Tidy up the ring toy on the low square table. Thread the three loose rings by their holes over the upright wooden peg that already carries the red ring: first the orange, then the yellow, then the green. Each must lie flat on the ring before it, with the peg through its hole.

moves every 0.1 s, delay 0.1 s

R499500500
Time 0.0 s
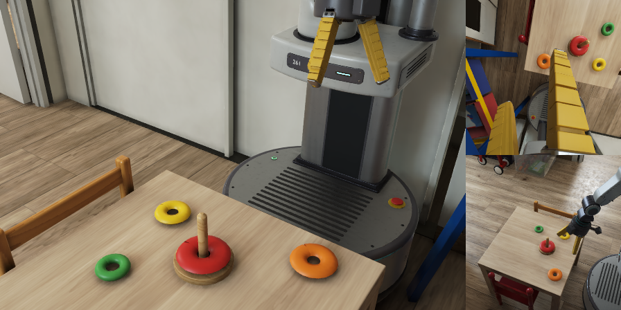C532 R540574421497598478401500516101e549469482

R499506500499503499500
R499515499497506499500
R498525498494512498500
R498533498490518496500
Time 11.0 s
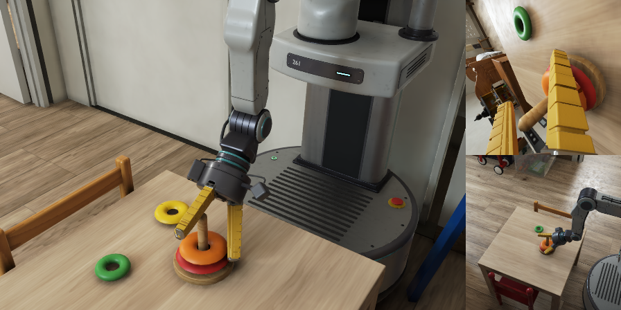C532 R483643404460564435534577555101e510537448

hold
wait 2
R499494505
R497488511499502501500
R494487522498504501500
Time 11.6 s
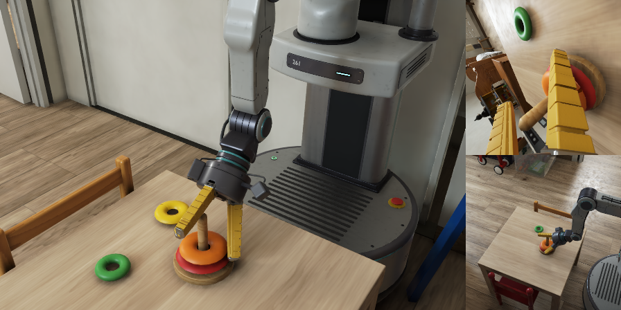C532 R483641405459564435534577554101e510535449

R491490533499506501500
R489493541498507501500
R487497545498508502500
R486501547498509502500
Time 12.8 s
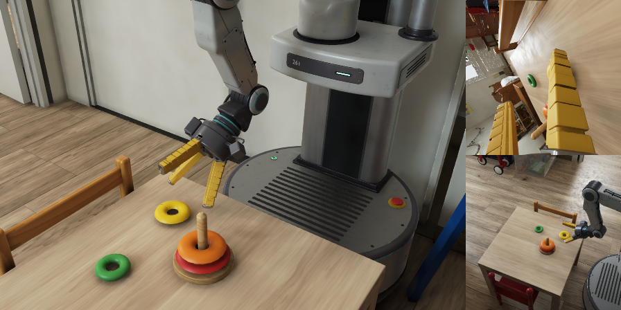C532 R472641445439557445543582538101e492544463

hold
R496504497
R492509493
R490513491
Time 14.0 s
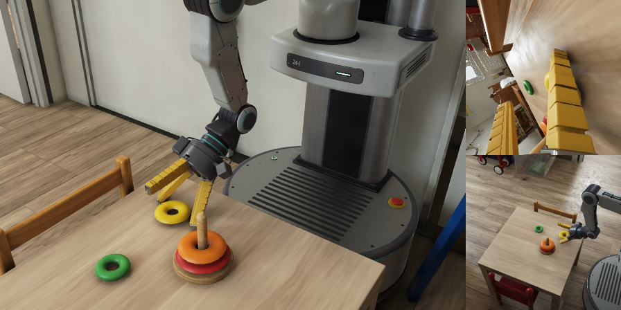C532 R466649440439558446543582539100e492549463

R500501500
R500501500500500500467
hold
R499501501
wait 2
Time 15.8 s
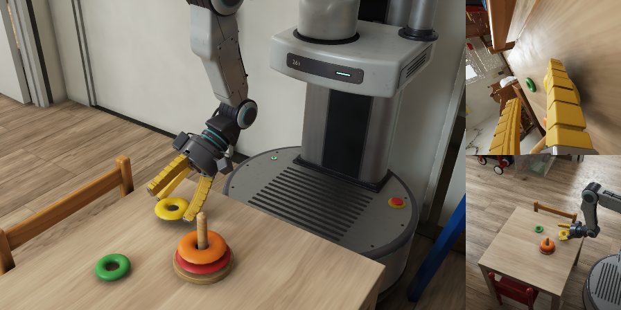C532 R467643438440558444542582539081e493543462

R510462481500495500500
R512460477500494500500
R514462474500493500500
R517465470500493500500
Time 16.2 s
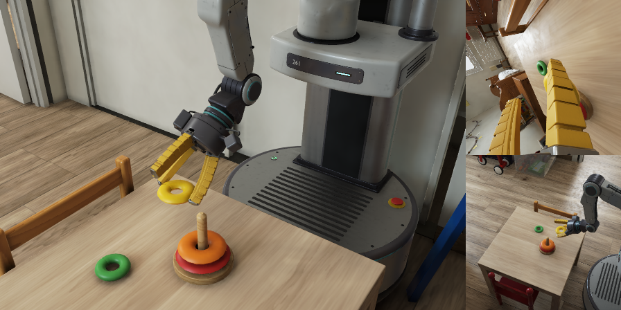C532 R473624426446558439538582544081e499525459

R519471465500492500500
R520478462500491500500
R520487463500492500500
R518496467499493500500
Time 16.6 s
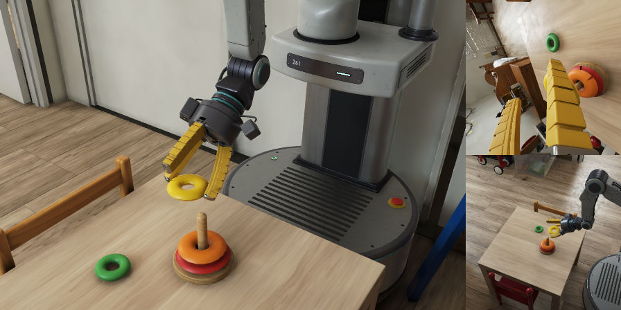C532 R480616411454558433532581548081e509515455

R514502475499495500500
R510505483500496500500
R506503491
hold
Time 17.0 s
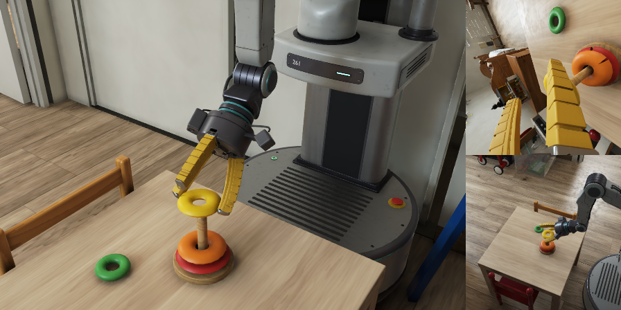C532 R484618404457558431530582550081e513516452

hold
hold
hold
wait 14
R500502501
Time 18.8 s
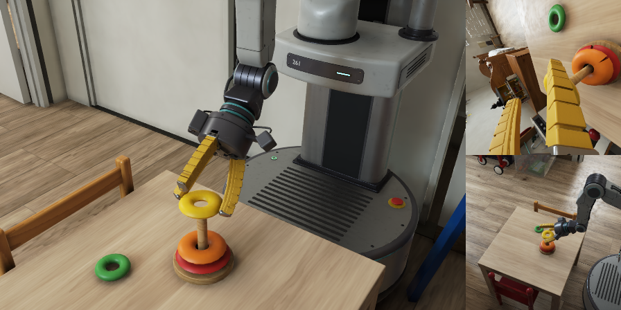C532 R484618404457558431530582549081e513516452

R499506501
R499510500
R500514500
R500520501
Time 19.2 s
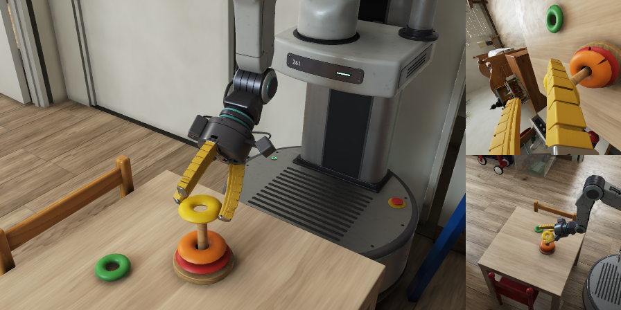C532 R484622404457558431530582549081e512520450

R500524501
R500526501
R500525501
R500521500
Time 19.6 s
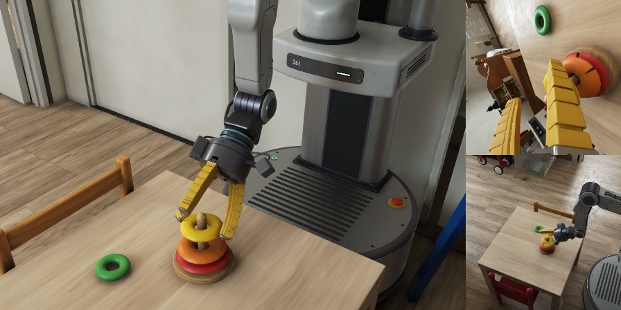C532 R484634405457558431530582549081e511532448

R500515500
R500509501
R500504501
R500502501
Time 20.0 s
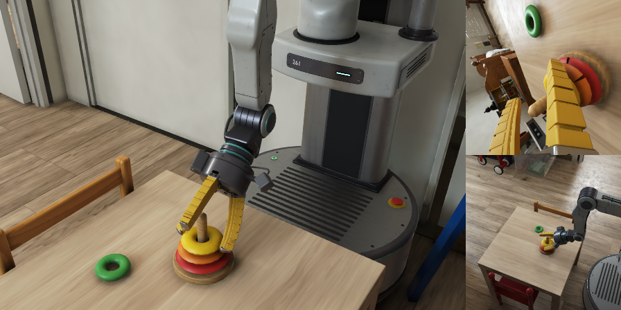C532 R484638404457558431530582549081e511536448

hold
hold
R500501500500500499518
hold
hold
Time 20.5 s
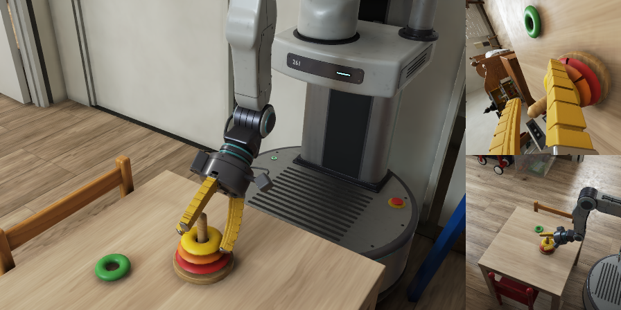C532 R484638405457558431530581550081e511536448

hold
hold
hold
hold
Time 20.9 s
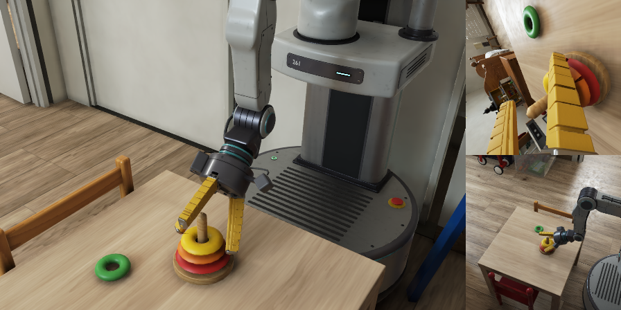C532 R484638405457558431531581550101e511536448

hold
hold
hold
R500491501
R499480501499500500500
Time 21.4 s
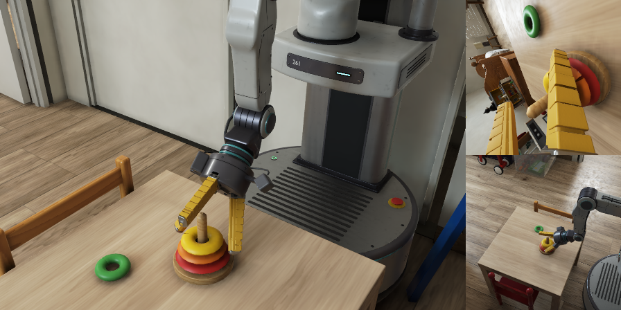C532 R484637405457558431531581550101e511535448

R497469501
R494462503499501501500
R488457505499503501500
R480458508499504500500
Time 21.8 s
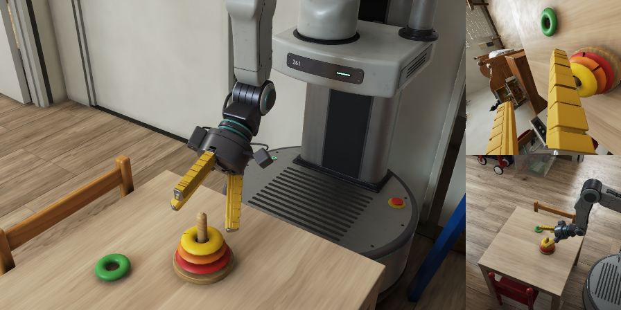C532 R481621406455557431531582548101e511520451

R468469511499507501500
R459486512499508501500
R457508509499508501500
R460526506499507501500
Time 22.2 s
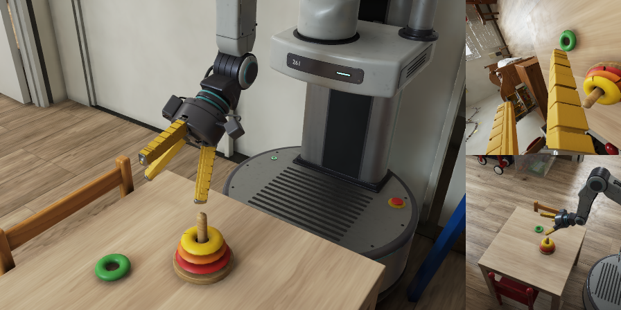C532 R466615410447555435535583543101e505515458

R465538501499505501500
R471542497499504501500
R479541495
R485537494499501501500
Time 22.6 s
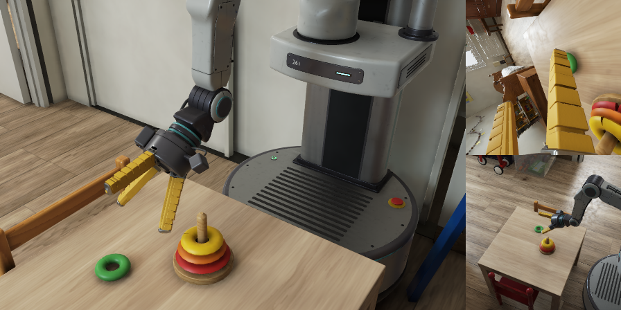C532 R453632409443554438536584540101e498534458

R490528494
R494519496
R497510498
hold
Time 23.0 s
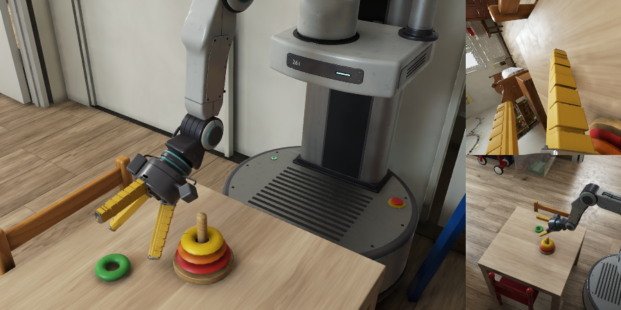C532 R450641407442553438536585539101e497544458

hold
hold
hold
R497504496499500500500
R493509492
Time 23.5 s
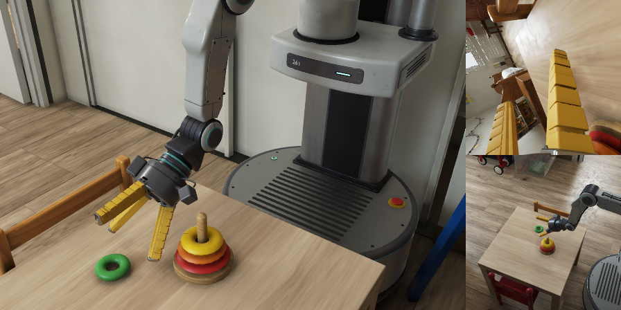C532 R449642406442553438536585539101e497545458

R490513490
R489514489
R491511491
R494508494
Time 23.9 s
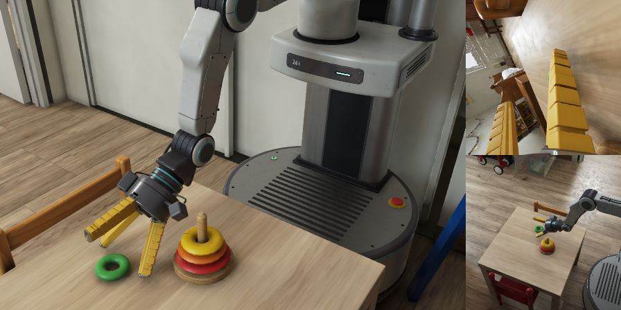C532 R445647402442553438536585539101e498553458

R496506497
R499505499
R500502500
hold
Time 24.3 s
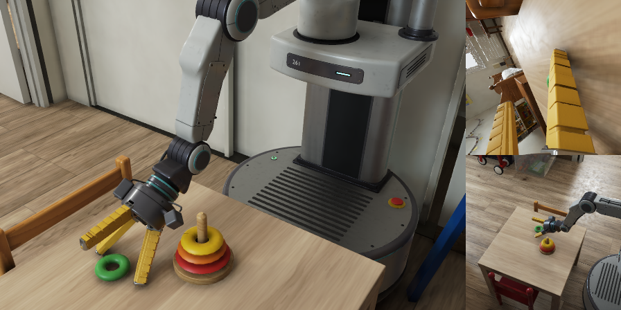C532 R444649401442552438536585538101e498556458

hold
R500501501500500499460
R500502501500500500460
R500501502500500500460
hold
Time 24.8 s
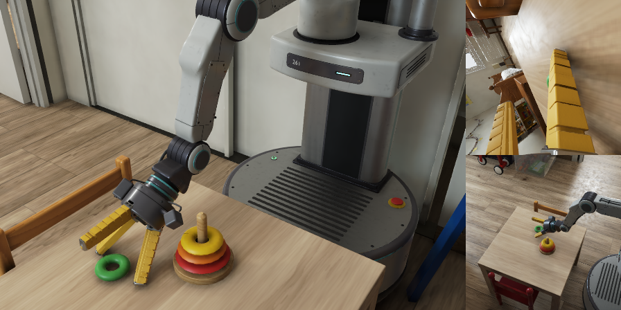C532 R444649401442552438536585538101e498556458

hold
R500501500500500500460
R499501500500500500465
hold
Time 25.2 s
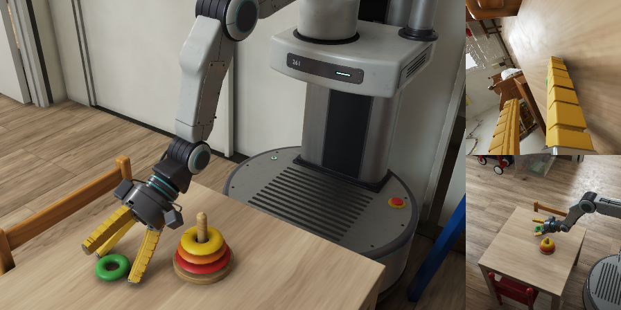C532 R444649401442553438536585539073e498556458

hold
hold
hold
hold
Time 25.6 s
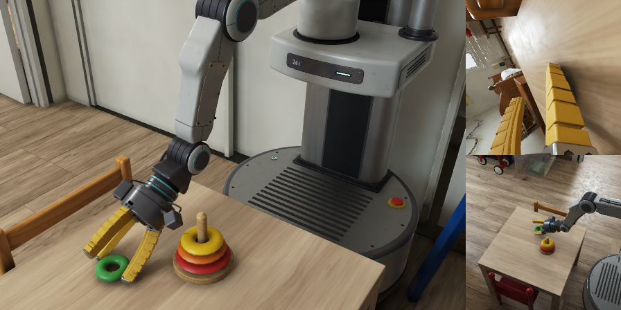C532 R444649401442553438536585539070e498556458

hold
hold
R503491500
R506482501
R510473501500499500500
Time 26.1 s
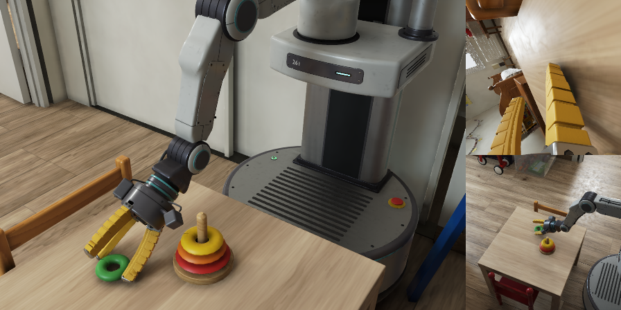C532 R445647401442553438536585539069e498552458

R515468502500498500500
R522464502500497500500
R528463503500496500500
R532464504500496500500
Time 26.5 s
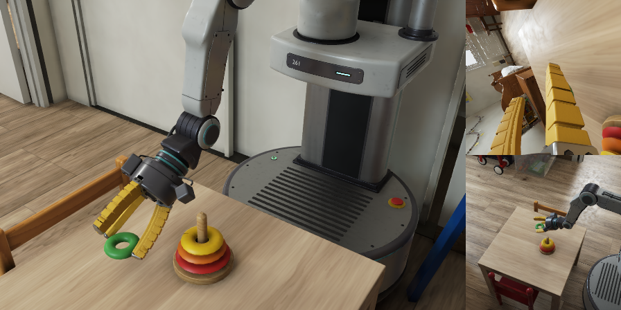C532 R453633402444553436535585540069e500535456

R536467504500495500500
R539472504500495500500
R542478504500494500500
R541486504500494500500
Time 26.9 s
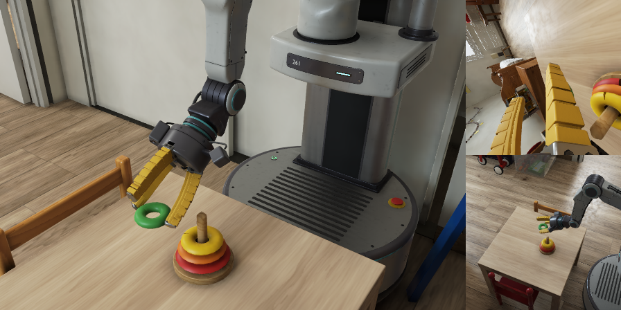C532 R468619404449553432532585543069e507520454

R537494503500494500500
R529500502500495500500
R520503502500497500500
R510503501
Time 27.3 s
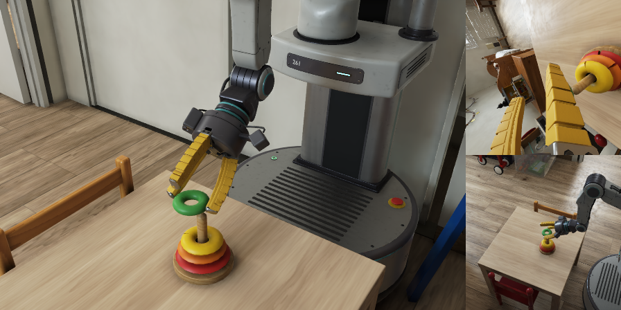C532 R483617405455553428528585545069e512518451

hold
hold
R500499500500500500500
hold
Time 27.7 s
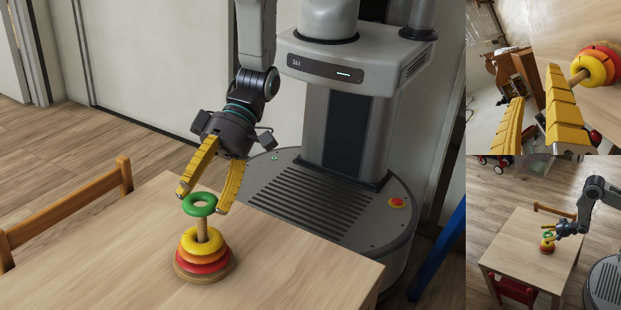C532 R484617405455553428528585545069e513519451

hold
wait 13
R500503500
R500506500
R500511501
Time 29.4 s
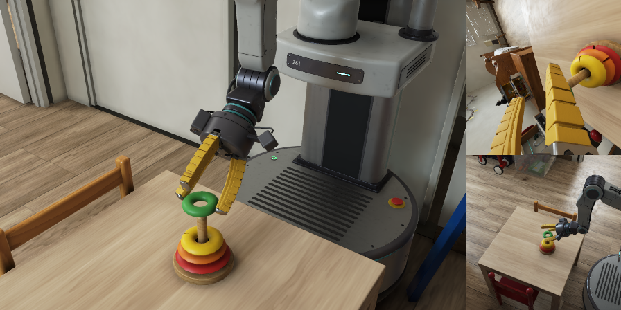C532 R484618405455553428528585545069e512520451

R500516501
R500523500
R500527500
R500523501
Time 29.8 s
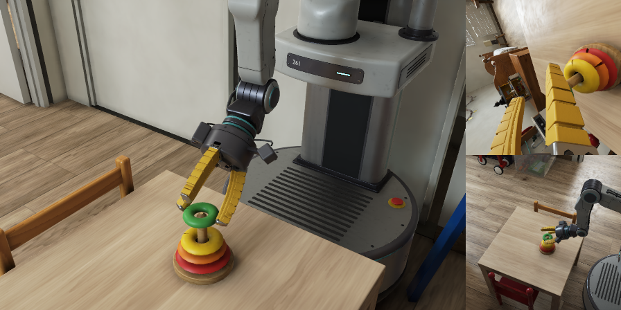C532 R484628405455553428528585545069e511529449

R500517501
R500511501
R500506500
hold
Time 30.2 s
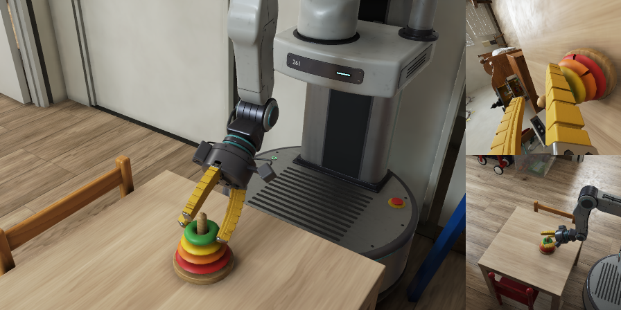C532 R484634405455553428528585545069e511535448

hold
R500501500500500500531
hold
hold
hold
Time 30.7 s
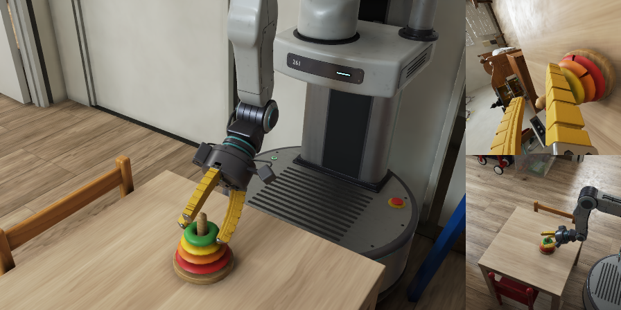C532 R484634405455553428527585545076e511535448

hold
hold
hold
hold
